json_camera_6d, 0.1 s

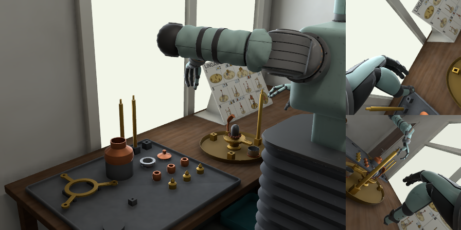R 447 -55 1664, -62 77 17, -76 -53 -37, 81, tips 13 -9 103, 20 89 104, 5 89 105. L 75 -113 1479, -1 93 37, 42 33 -84, 27, tips 12 -19 105, 20 -59 106, 5 -60 106. Base. Camera 698, 0 -93 -36
{"right": {"position": [0.447, -0.055, 1.664], "rotation": [0.189, 0.356, -0.915, -0.763, -0.533, -0.365], "gripper": 0.081, "thumb": [0.013, -0.009, 0.103], "index": [0.020, 0.089, 0.104], "middle": [0.005, 0.089, 0.105]}, "left": {"position": [0.075, -0.113, 1.479], "rotation": [0.905, -0.150, 0.398, 0.425, 0.334, -0.841], "gripper": 0.027, "thumb": [0.012, -0.019, 0.105], "index": [0.020, -0.059, 0.106], "middle": [0.005, -0.060, 0.106]}, "base": [0.000, 0.000, 0.000]}

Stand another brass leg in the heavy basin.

{"right": {"position": [0.447, -0.055, 1.664], "rotation": [0.189, 0.356, -0.915, -0.763, -0.533, -0.365], "gripper": 0.081, "thumb": [0.013, -0.010, 0.103], "index": [0.020, 0.089, 0.104], "middle": [0.005, 0.089, 0.105]}, "left": {"position": [0.024, -0.110, 1.472], "rotation": [0.909, -0.146, 0.390, 0.417, 0.338, -0.844], "gripper": 0.027, "thumb": [0.012, -0.019, 0.105], "index": [0.020, -0.059, 0.106], "middle": [0.005, -0.060, 0.105]}, "base": [0.000, 0.000, 0.000]}
